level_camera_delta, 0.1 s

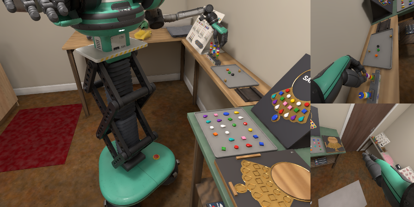R -226 71 418, 0 100 0, 70 0 -72, 30, tips 55 104 74, 27 143 97, 5 153 102, -18 145 97, -40 123 85. L 382 414 1271, 0 100 0, -74 0 67, 4, tips 14 -38 125, 22 -60 126, 4 -54 124, -12 -51 122, -28 -52 110. Base. Camera 1334, -2 55 84, 100 4 0

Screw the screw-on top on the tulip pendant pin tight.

R500500500500500500499i500500500m500500499r500500500l500500500 L501500499500535500496t502489496i499512496m500500500r500499500l500500500 B500500500
